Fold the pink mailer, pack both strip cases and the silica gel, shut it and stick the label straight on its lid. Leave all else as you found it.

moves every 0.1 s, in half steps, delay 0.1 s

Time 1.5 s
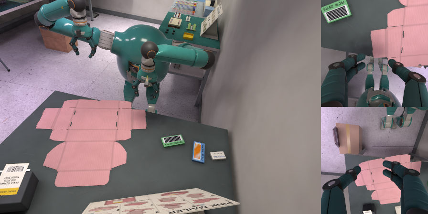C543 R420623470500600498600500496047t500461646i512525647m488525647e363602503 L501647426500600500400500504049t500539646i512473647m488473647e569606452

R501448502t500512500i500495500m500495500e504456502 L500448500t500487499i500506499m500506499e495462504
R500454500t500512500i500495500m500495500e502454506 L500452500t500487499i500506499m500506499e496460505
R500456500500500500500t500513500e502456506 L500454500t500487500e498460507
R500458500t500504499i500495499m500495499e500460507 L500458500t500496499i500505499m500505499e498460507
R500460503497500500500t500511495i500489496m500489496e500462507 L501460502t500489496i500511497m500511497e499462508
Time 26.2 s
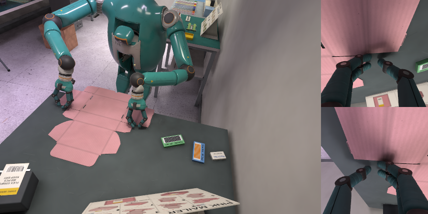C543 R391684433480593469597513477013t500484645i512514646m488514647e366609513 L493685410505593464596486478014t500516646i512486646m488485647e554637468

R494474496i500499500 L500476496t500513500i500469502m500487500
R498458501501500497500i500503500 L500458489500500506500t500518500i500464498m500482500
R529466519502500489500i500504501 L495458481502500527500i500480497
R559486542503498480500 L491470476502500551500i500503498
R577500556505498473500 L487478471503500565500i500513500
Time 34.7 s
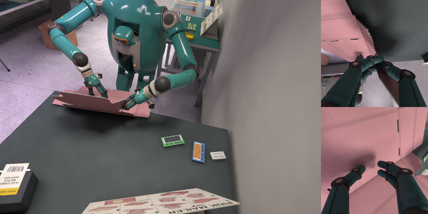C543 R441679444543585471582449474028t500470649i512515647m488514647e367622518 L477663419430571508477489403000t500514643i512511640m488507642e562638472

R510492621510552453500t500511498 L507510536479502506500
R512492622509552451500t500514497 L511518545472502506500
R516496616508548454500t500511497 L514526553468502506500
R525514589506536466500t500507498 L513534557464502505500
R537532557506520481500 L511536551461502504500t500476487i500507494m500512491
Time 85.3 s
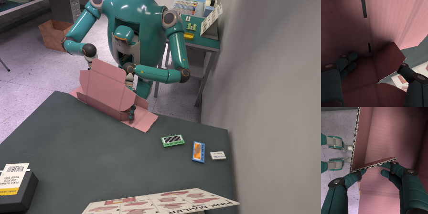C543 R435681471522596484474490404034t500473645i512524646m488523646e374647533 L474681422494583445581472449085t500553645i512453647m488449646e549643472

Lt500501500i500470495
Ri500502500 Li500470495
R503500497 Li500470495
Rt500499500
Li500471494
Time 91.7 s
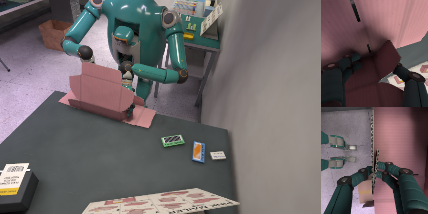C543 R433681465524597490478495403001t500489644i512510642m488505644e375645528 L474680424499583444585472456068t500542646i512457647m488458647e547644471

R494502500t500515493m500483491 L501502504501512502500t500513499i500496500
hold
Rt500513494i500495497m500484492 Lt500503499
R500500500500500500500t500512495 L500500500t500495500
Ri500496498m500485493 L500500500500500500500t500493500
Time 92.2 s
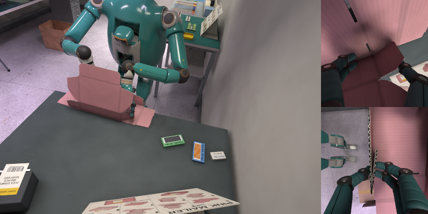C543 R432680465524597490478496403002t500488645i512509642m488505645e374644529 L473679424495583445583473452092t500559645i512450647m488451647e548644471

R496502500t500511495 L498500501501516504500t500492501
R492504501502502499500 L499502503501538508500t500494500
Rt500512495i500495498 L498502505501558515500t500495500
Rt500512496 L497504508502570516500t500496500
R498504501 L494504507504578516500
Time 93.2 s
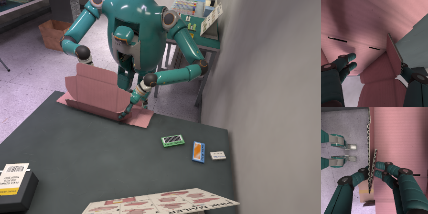C543 R431681466524597491477497403002t500488646i512510642m488505645e374644529 L470679426438577483510486401084t500552646i512450647m488450647e572629473

Rm500490496 L495512510501534508500t500497500
L495510510501518504500
Lt500495500
L493504509502504499500t500494500
Rt500506498i500503502m500491496 Lt500493500
Lt500492500
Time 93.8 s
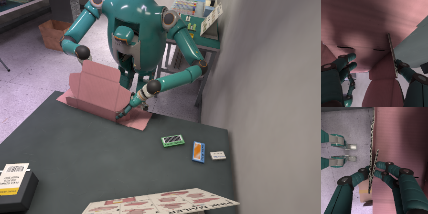C543 R431680466524597491477497403003t500488646i512512643m488504645e373644529 L470681427432573496491486401087t500554645i512450647m488450647e571629472

R502502499500498500500t500510496i500500501m500489494
R501502497500494500500t500513495i500496499m500487494 Lt500491501
R500502496500490500500
R500502496499486498500i500496499m500486494 Lt500491501
R500502496499486498500i500497499 Lt500490501
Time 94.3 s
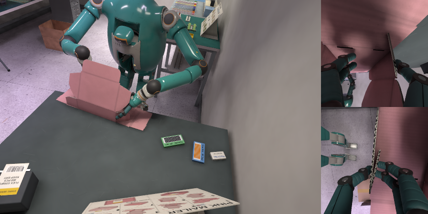C543 R431680465524597492483497402003t500488646i512512644m488504645e373644528 L470680427432573496491486401086t500553645i512450647m488450647e571629472

R500502494500488500500t500511496m500488494
R500502496500492500500t500510496i500498499m500490495 Lt500490501
Rt500509496i500499499m500491495 Lt500490501
Rt500508497
Lt500490500
R501502497t500510496i500497499m500490495 Lt500490500
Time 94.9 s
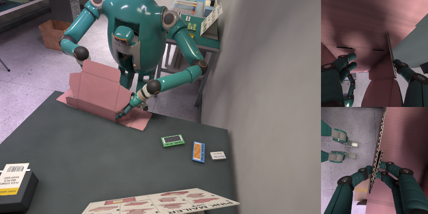C543 R431680465525597494490497401003t500488646i512513644m488503645e373643527 L470680427432573496491486401085t500552646i512450647m488450647e571629472

Rt500511496m500489495 L495506508t500489500
L494504502
Rm500489494 L494502496
L495502491
L495502491t500494500
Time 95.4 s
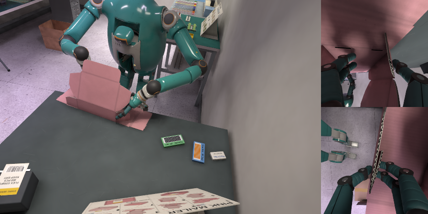C543 R430680465525597494490497401003t500488646i512513644m488503645e373643527 L470680426432573496491486401081t500548645i512450647m488450647e570629471

L494502496
L496502500t500499501
Lt500501501
Lt500502500
Lt500503500
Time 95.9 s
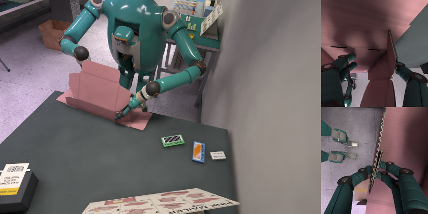C543 R430680465525597494490497401003t500488646i512513644m488503645e373643527 L469680424432573497490487401078t500545646i512450647m488450647e568629471

Lt500503500
Lt500502500
Rt500510496i500498499 Lt500502500
hold
hold
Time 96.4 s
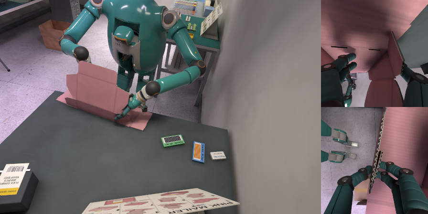C543 R430680465525597494490497401003t500488646i512513644m488503645e373643527 L469680424432573497490487401083t500550646i512450647m488450647e568629471

Lt500500499
hold
L494500500500504500500
R502500499 L485500501500512500500t500499500
L481500501500516500500
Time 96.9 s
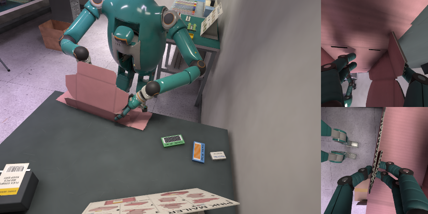C543 R430680465525597494490497401003t500488646i512513644m488503645e373643527 L469680424432573498489487401085t500552645i512450647m488450647e568629470

L481500501500516500500
L488500509t500497501
L497502520500502500500t500495501
R503498497 L507504523500496500500
Rt500511496i500497500m500488494 L509504524502492499500t500492501
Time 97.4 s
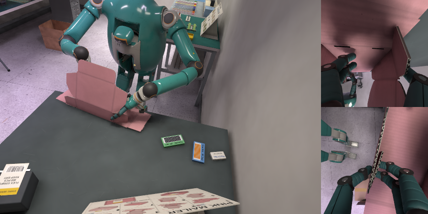C543 R430680465525597494490497401003t500487646i512513644m488503645e373643527 L466680425432573504481487403089t500556645i512450647m488450647e565630469

R504500494 L510502522501492497500t500491501
L510502520501492497500t500490501
R506498493t500511496i500498499m500489494 L508504516502492499500t500489501
R506498493t500510497i500499500m500490495 L508502514502494499500
Rt500509497i500500499m500491496 L504502509t500489500
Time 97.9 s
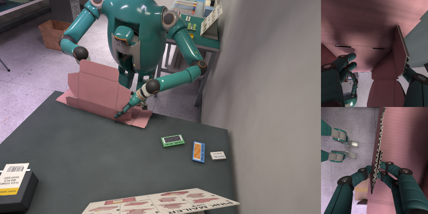C543 R430680465525597495490497401003t500487646i512512645m488503645e373642527 L469680429431573498489487401087t500554645i512450647m488450647e570630472

Ri500501500m500492496 L498502501
Rt500508497i500501500m500493496 L495502498t500490500
hold
hold
Rm500492495
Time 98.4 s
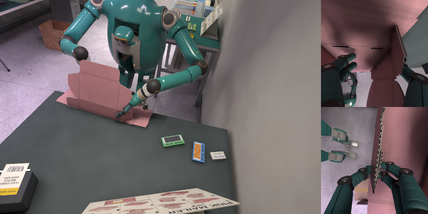C543 R430680465525597495490497401004t500487646i512514645m488503645e373642527 L470680429431573497491487401083t500550645i512450647m488450647e571630473

hold
R506500498t500509497i500499500m500490495 L492504501499506498500t500493500
R507500502t500510496 L486506497499514498500
R510500503i500498499 L484510498502514499500
R508500505 L485516501
R508500505t500509497m500489494 L487518505t500493500
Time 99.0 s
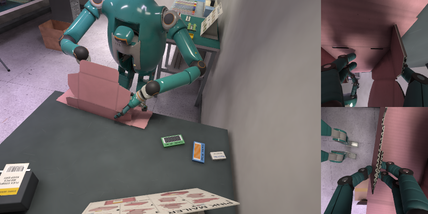C543 R430680465525597494490497401004t500488646i512514645m488503645e373642527 L468681427431572501485487402083t500550645i512450647m488450647e568630471

L490518508
R507502502t500510496m500488494 L492518507
L494520507t500494501
hold
hold
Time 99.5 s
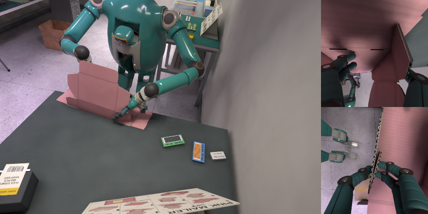C543 R431680466525597494490497401003t500488646i512513644m488503645e373643528 L467683427431572502484487402083t500550645i512450646m488450647e566632471

R503502497500496500500 L497518510499498496500t500496501i500499501m500499500
R500502496500492500500 L500518511499496496500t500498501i500497501m500497500
R495502493499490498500 L502518512499492498500t500499501i500496502
R492500490499490498500 L504518511499488498500t500498500i500494501
R489500489500488500500 L505518513497488497500i500492501
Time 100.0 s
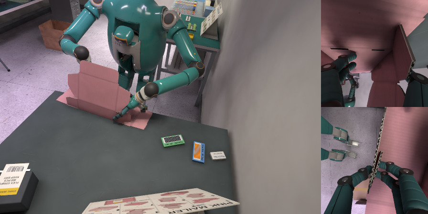C543 R430680466526597495495497400003t500488646i512513644m488503645e373642527 L467683428431572500487488402086t500553646i512452646m488448647e567632471

R488500490500488500500 L506518515497488497500i500490501m500499500
R488500492500490500500 L506518517497488499500t500496500i500489501e517498511
R491500493498492501500 L506518515497490499500i500487501
Li500486501
Lt500495500i500484500
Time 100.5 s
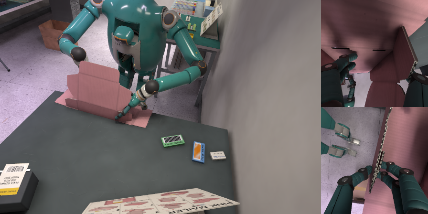C543 R428680464526596498504497400004t500488646i512514645m488502645e372640526 L468683429432573494496488401088t500555646i512453647m488447647e570630473

L502518510i500483499
Li500482499
Li500480498
R497502499500500500500 Li500479498
Li500478498
R497500497500496500500 L503520514497496499500i500477497
R494500496500494500500 L505520518497492499500i500477497
R493502494500492500500 L505520519499492496500i500476497
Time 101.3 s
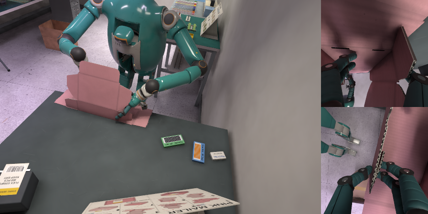C543 R428680464526596498505497400004t500488646i512514645m488502645e372640526 L468683430431572492498488401088t500554645i512451647m488447647e571630473

R493500494500492500500 L505520519499492496500t500496500i500477496
R494500496498492501500 L505520519
R496500495498494501500 L506520517497494499500t500497500i500480496
Lt500497500i500483497
L504520509497500497500
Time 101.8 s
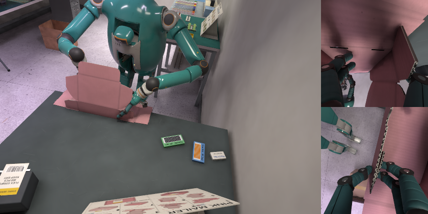C543 R427680463526596500512497401004t500487646i512514645m488502645e372639525 L469683432432572489504488401091t500553645i512443646m488447647e573631475

R500500500 L499520503498508494500i500487498
R501500502 L497520497499514496500t500498501i500488498
R501502502 L495520493497516497500t500499501i500493499
R501502502t500508497i500499500m500491495 L495518491495516498500t500496501i500505501m500504500
Rt500507498i500500501m500493497 Lt500490500i500513502m500508500
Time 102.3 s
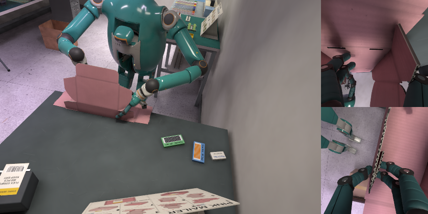C543 R427680464526597500512496401004t500488646i512514645m488502645e372639525 L468683431431572493498489401093t500553646i512438645m488447647e571630473

L501518497494504496500t500484499i500520502m500512500
R500502500t500508497i500499500m500492496 Lt500484499m500510500
Ri500498499 Lt500489500m500505500
Rm500492496 Lt500495500i500515502m500499500
Rt500507497i500499500m500493497 Lt500498500i500511502m500496500
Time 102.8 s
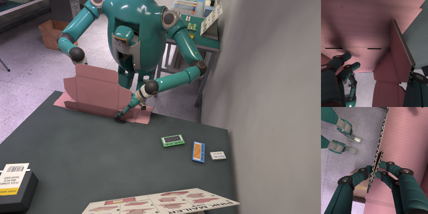C543 R427680464526597500512496401004t500487646i512515645m488503645e372639526 L467683430431572496494489401079t500545645i512440645m488459647e569630472

Rt500506498i500501500m500495498 Lt500501500i500509502m500494500
R500502500500506500500t500502499i500499500m500498499 Lt500502500i500508502m500494500
R498502501498512501500t500499500i500501500m500501500 L503518501t500502500i500507502
R497502499497514499500t500498500i500502500m500502500 L503520501i500506502m500497500
R499500496497514499500t500497500i500504500m500503500 Lt500501500m500498500
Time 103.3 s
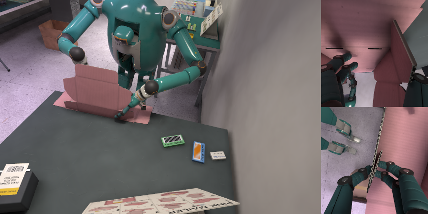C543 R427680464526597498508496400006t500486646i512515645m488504645e371640526 L467683430431572496494490401086t500550646i512441645m488453647e569630472

R498500494498514501500t500496500i500505500m500504500 L502522499m500498500
R497500493496514501500t500489499i500512501m500518501
R495500493496514500500t500480498i500520501m500527501 Li500505502
R493498494497514499500t500479497i500520501m500523501
R490496495498514501500t500490499i500513500m500513500 Lm500499500
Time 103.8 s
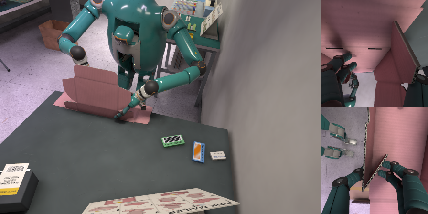C543 R426680463525596492495493400033t500473646i512527646m488520646e371641529 L467683430431573497494490401089t500551645i512441645m488451647e569630472

R488492496496514501500t500499500m500505500
R481490496496514500500t500504501
R475486497497514499500
R465484498i500499500
R458484501t500500501i500497500 Lt500500501
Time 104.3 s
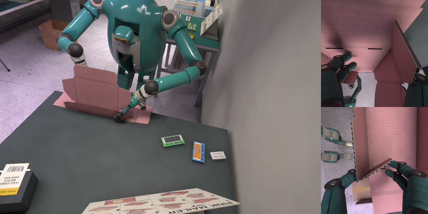C543 R422677462524596486482490402054t500465645i512540646m488533646e368641531 L467683430431573497494490401089t500551645i512441645m488450647e569630472

R435486510t500501500i500495500
R415490519498496501500t500500499i500495500
R426496507489474504500t500502499i500499500 Lt500499500
R454500486479446508500t500501500i500497500 Lt500498500m500501500
R472504472476432509500 Lt500497500i500506502
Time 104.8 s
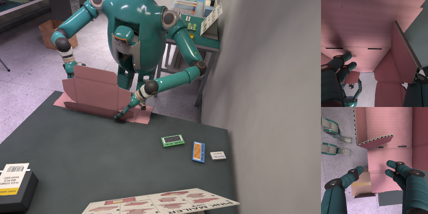C543 R405674465524596483489486402051t500466645i512536646m488533646e359638539 L467683430431573497494490401090t500552646i512441645m488450647e569630472

R475504467474430510500
R471502468473430508500
R472502470473430508500
R479504472473430508500
R485506472471430509500 Lt500499500
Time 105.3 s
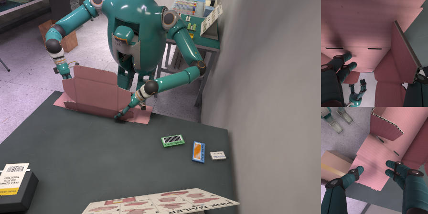C543 R398674457528593477550465420050t500466646i512534646m488533646e355633540 L467683430431573497494490401089t500552646i512441645m488451647e569630472

R489508470471430509500
R491508471472430511500 Li500505502
R493508471474430510500 Lm500499500
R491508471473430508500
R490508469473430508500 Lt500499500
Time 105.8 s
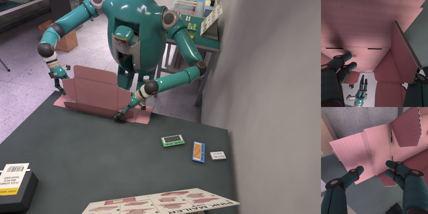C543 R395676450535590474586458471050t500466646i512533646m488533646e356631537 L467683430431573497494490401089t500552646i512441645m488451647e569630472

R490510468471430509500
R495512464471430509500
R494514462472432511500
R495516459472432511500
R496516461473434508500
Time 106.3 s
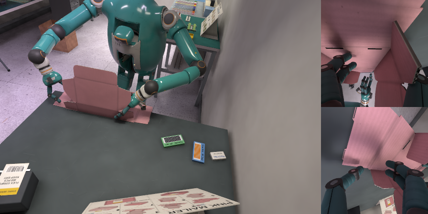C543 R393678440545587477584468544050t500466646i512533646m488533646e361629528 L467683430431573497494490401090t500552646i512441645m488450647e569630472

R498510473483456506500
R498504488493482503500
hold
hold
R521504494
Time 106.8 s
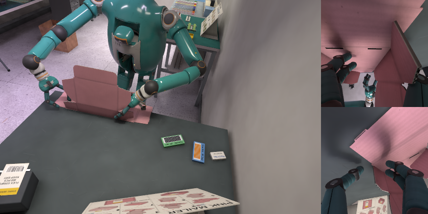C543 R392680435548586481566479573050t500466646i512533646m488533646e366627521 L467683430431573497494490401090t500552646i512441645m488450647e569630472

R543508490 L504524500
R551508493501498502500 L504526500
R542506499503502501500
R533504513507512497500
R521500526513524495500
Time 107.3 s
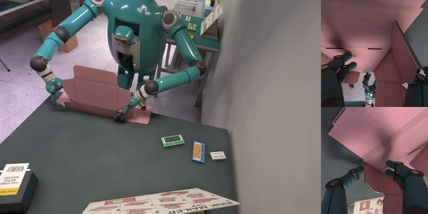C543 R401681434547586481566480572050t500466646i512533646m488533646e369629520 L467683430431573497494490401090t500552646i512441645m488450647e569630472

R521494533521538494500
R530494534528552494500
R546496530528562496500e487510522
R553498522525564499500
R538498509515542499500
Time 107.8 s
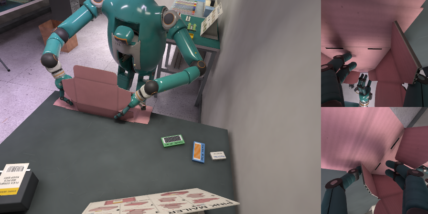C543 R410681442544588480586465537050t500466646i512533646m488533646e365632526 L467683430431573497494490401090t500552646i512441645m488450647e569630472

R516500502506516498500
hold
hold
hold
hold
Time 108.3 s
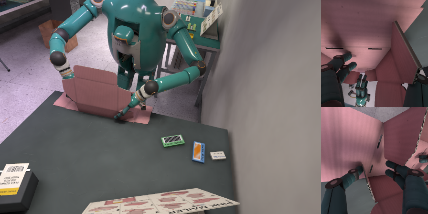C543 R415680444541589478591463518050t500466646i512533646m488533646e365633527 L467683430431573497494490401090t500552646i512441645m488450647e569630472

R533502498501514508500
R566504498501528515500
R580504486497528520500
R572506470493520522500
R556504462
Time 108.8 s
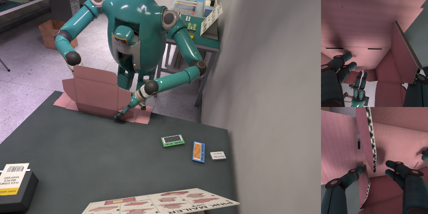C543 R427681442526592472596473502050t500466646i512533646m488533646e370634523 L467683430431573497494490401090t500552646i512441645m488450647e569630472

R539504457500502504500t500501499
R524502461
R513500467
R506502481
R499500496
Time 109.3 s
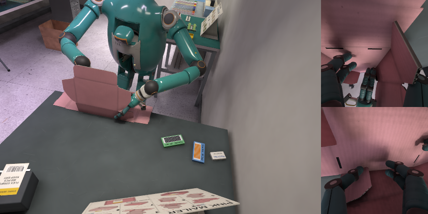C543 R435681433522593471597477500050t500466645i512533646m488533646e381632513 L467683430431573497494490401090t500552646i512441645m488450647e569630472

R484498525t500501500
R467496549499500498500
R443496552502494489500t500500501
R428496542507488480500
R451498523507490485500
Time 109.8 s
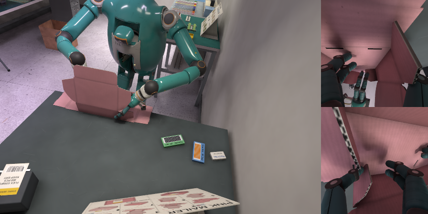C543 R426680442527592472596472503049t500466645i512533646m488533646e373634520 L467683430431573497494490401090t500552646i512441645m488450647e569630472

R483500506
hold
hold
R482478509t500505500i500495500m500495500
R462456519500502496500
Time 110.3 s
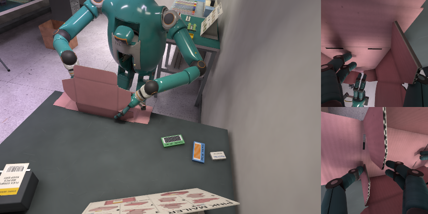C543 R422679444533591475594468505049t500466646i512533646m488533646e368634525 L467683430431573497494490401090t500552646i512441645m488450647e569630472

R439442532502512478500t500501500i500499500m500499500
R424446542504520460500t500507498i500495499m500496499
R414474554504524456500t500501500i500498500m500499500
R411508564505522457500
R410530568503520458500
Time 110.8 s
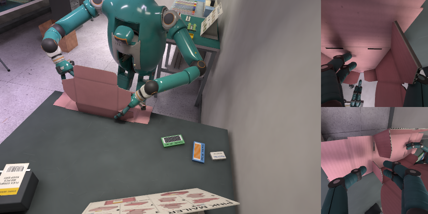C543 R404668456552580470582444491038t500472645i512528646m488528646e355633541 L467683430431573497494490401090t500552646i512441645m488450647e569630472

R410536568501520459500t500499500
R412540568504520460500
R416542566505520462500
R429554555503518469500
R445568542502512476500
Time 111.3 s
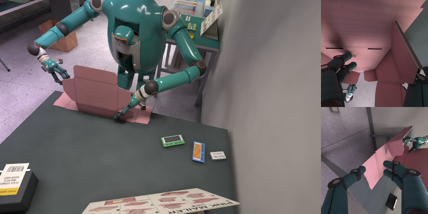C543 R381677474571559461554419476040t500471645i512528646m488528646e351641569 L467683430431573497494490401090t500552646i512441645m488450647e569630472

R470584522501506487500
R488590509
R499562503
R500524500
R501504497
